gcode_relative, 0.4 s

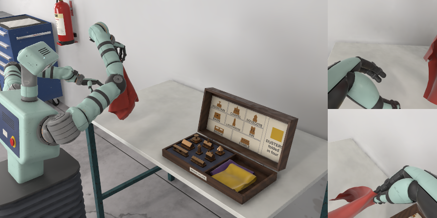R 556 59 388, 10 0 -100, 100 0 10, 0, tips 12 37 105, 19 42 106, 3 41 106. L 535 265 161, 0 -82 -58, -100 0 0, 50, tips 13 -8 105, 18 -70 106, 3 -71 106. Base. Camera -414 -1411 953, 58 69 -43, 76 -66 -3

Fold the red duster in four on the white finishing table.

T1 G91 G1 X0.2 Y0.4 Z1.4 A0.0 B0.2 C0.0 S0.1
T2 G91 G1 X-0.4 Y-0.6 Z-0.6 A0.0 B0.0 C0.0 S49.9
